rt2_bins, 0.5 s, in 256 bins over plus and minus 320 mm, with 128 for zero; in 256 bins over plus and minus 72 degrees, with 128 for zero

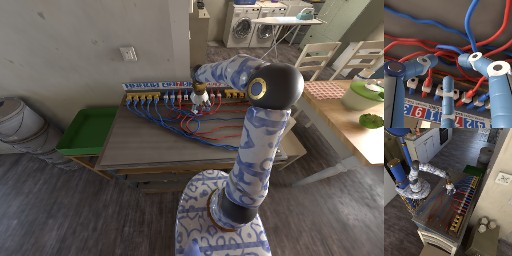R 556 66 120, 22 -5 -97, 20 98 -1, 35, tips 0 -26 147, 22 12 147, -22 13 147. Base. Head -4 53. Camera 14 146 650, 60 -4 -80, -7 -100 0

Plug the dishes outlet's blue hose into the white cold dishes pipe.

0 97 83 127 127 128 78 191 128 128 128 128 128 128 128 128 128 128 128 128 128 128
